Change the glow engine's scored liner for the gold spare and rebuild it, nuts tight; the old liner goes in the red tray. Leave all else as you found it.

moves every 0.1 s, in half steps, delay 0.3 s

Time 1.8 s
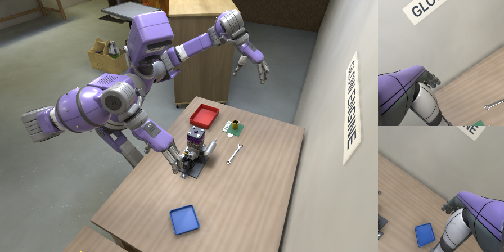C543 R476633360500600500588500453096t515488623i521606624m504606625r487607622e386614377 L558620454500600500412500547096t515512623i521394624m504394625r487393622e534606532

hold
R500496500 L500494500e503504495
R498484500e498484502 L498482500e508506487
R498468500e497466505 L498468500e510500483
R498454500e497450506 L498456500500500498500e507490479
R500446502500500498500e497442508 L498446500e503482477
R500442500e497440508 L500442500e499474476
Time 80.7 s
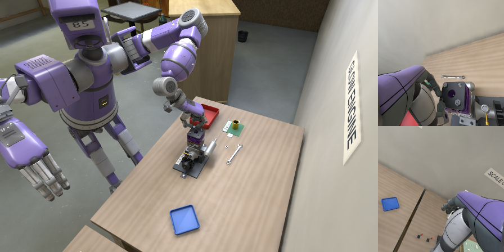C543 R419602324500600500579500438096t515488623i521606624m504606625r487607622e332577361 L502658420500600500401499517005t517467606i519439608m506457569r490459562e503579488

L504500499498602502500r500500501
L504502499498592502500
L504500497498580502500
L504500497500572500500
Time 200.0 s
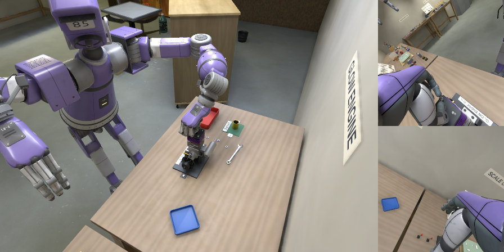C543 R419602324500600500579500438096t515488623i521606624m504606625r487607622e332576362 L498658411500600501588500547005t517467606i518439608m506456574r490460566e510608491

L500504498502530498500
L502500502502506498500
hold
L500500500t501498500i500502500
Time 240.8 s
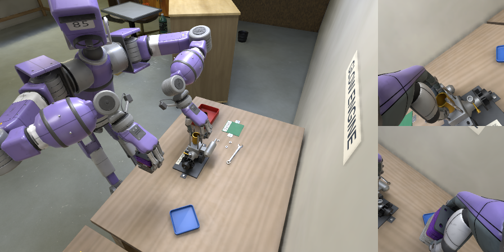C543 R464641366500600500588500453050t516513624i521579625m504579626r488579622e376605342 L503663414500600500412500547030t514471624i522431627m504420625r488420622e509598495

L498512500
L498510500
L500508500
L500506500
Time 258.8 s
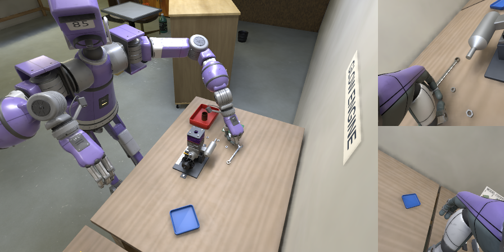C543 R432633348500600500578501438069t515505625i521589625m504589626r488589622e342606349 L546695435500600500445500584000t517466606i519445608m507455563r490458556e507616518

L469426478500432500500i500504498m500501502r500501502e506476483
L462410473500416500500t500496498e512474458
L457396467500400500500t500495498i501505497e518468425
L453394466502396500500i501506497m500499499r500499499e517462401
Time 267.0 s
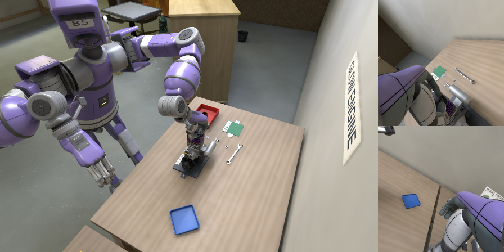C543 R432633348500600500578501438069t515505625i521589625m504589626r488589622e341604349 L505658408501600500426501433005t518468607i518439608m506456574r490460566e498588461

L500502502500514500500
L502502502500532502500t500499498i500502498
L502500500498564502500t501494497i501504497m500500498r500499498e512478541
L502500498498594500500t501490496i501506496m500500497r500500497
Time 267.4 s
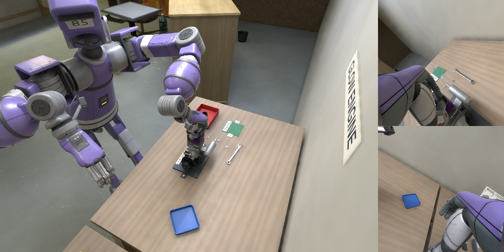C543 R432633348500600500578500438069t515505625i521589625m504589626r488589622e341604349 L505658408501600500423501436001t518466607i519445608m506456574r490460566e499587462

L502500500500610500500t501491496i501508496m500500497r500500497
L502500500500614500500t501490496m500500497r500500497e525492594
L502500500500614500500i502509495m500500497r500500497
L502500500500614500500m500500497r500500497e520512604
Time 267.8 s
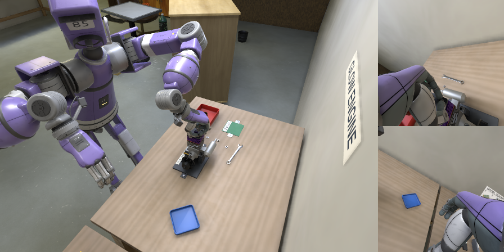C543 R432633348500600500578501438069t515505625i521589625m504589626r488589622e341605349 L505658408500600500402500483000t518465606i519445608m506456572r490460564e502584474

L502500500500610500500m500500497r500500497e513514595
L500502500500606502500
L500502500500594502500i501510494m500500497r500499497e499500555
L500502500498578502500
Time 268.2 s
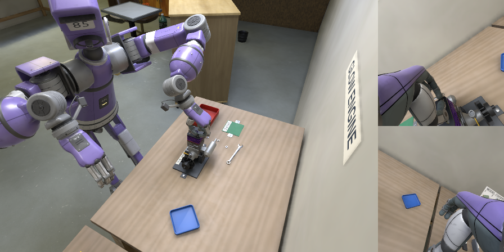C543 R432633348500600500578500438069t515505625i521589625m504589626r488589622e341605349 L506658408500600501427500568000t518465607i519444608m506456568r490460560e506585494

L500502500498572500500t500492495m500500497
L502502500498568500500m500499498r500499499
L502502500500568500500e513550506
L502500500500570502500
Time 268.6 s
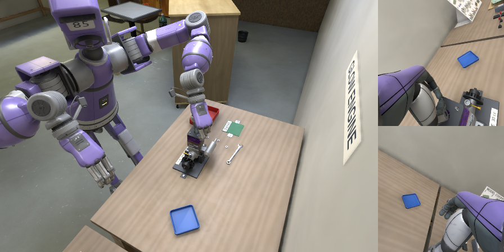C543 R432633348500600500578501438069t515505625i521589625m504589626r488589622e341605349 L506658407500600501473500596000t518464607i518444608m506456565r490459557e506586502

L502500500500576502500
L500502500500586502500
L500502500500594502500e506544441
L498502500500602502500
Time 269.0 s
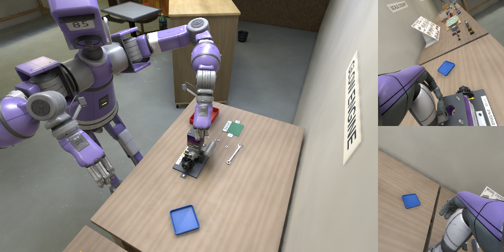C543 R432633348500600500578500438069t515505625i521589625m504589626r488589622e341605349 L506658407500600500524500597000t518464606i518444608m506455563r490458556e509597501

L498502500500610502500e493522400
L498502500502614502500
L498502500502612500500
L498502502502614500500e463504390
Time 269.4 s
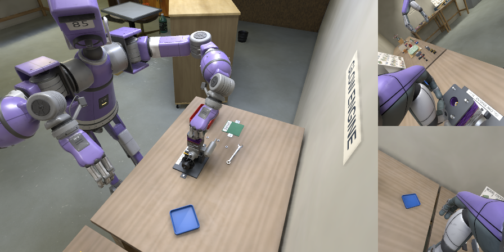C543 R432633348500600500578500438069t515505625i521589625m504589626r488589622e341605349 L505658407500600500582500558000t518464606i518444609m506455563r490458556e509604485

L498500502502604500500
L498500502502566500500
hold
L500500502500504500500
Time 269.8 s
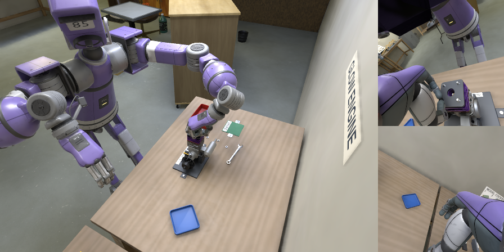C543 R432633348500600500578500438069t515505625i521589625m504589626r488589622e341605349 L505658407500600500596500472000t518464606i519444609m506455563r490458556e503606464

hold
Lt501494497i502507495r500499500
L502500500t500498499i500502499r500499500
L504500499500496500500t500501500i500499500r500501500
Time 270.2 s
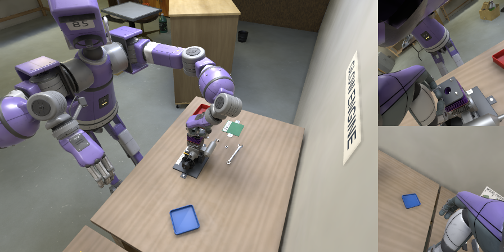C543 R432633348500600500578501438069t515505625i521589625m504589626r488589622e341605349 L504658407500600500592500462000t517465606i519444608m506455563r490458556e502606461

L504500499500486500500t500502500i499499500r500501500
L502498500500468500500t500503500i500498500
L504498499500434500500t500503500i500498499e524494557
L504496499500404500500i500498499
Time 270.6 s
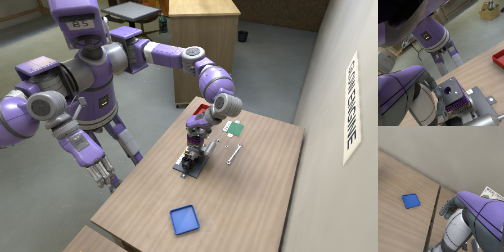C543 R432633348500600500578500438069t515505625i521589625m504589626r488589622e341605349 L505658407500600500594500466002t517465606i519443609m506455563r490458556e502606462

L504496501500388500500t500500501i499498500
L502498502498384502500t500499500e526490620
L502498502498384502500i500498500m500501503r500501502
L500498502498388500500m500501505r500501505e505472600
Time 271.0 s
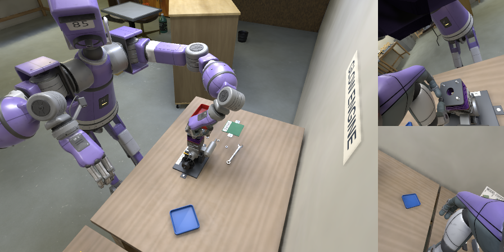C543 R432633348500600500578501438069t515505625i521589625m504589626r488589622e341605349 L506658407501600501599499515005t517468606i518440608m506455563r490458556e508605478

L500498502498398500500m500500506r500501505
L500498502498408500500m500500506r500501506e491444556
L500500502498416500500i500501500m500500505r500500505
L498498502498424500500m500501504r500500504
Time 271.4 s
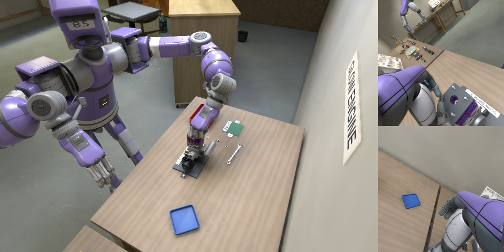C543 R432633348500600500578500438069t515505625i521589625m504589626r488589622e341605349 L506658407501600501556499583005t517467606i518438608m506456567r490459560e509600498

L496500503498428500500m500500502
L496500503500428502500e492470499
L498500500500426502500m500500501e503510495
L500500500500420500500e510534485
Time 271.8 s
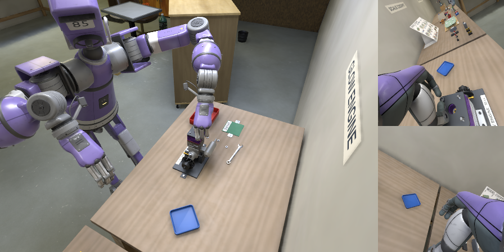C543 R432633348500600500578501438069t515505625i521589625m504589626r488589622e341605349 L506658408500600501500499600004t517467606i518439608m506457573r490460565e507587503

L502498500498410498500
L500500500500398498500
L500496498500390498500
L498500498500384500500
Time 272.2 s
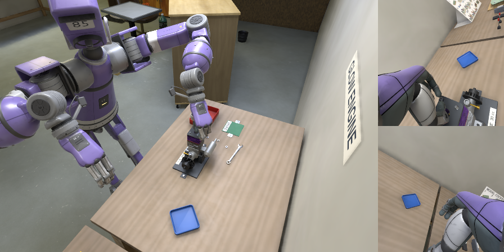C543 R432633348499600500578501438069t515505625i521589625m504589626r488589622e342605349 L506658408499600500440499580004t517467606i518439608m506457574r490460566e508591500

L498502500500382500500e479488390
L496502501502386500500e471488393
L496502501502384500500e468498399
L496508501504386501500e465500408
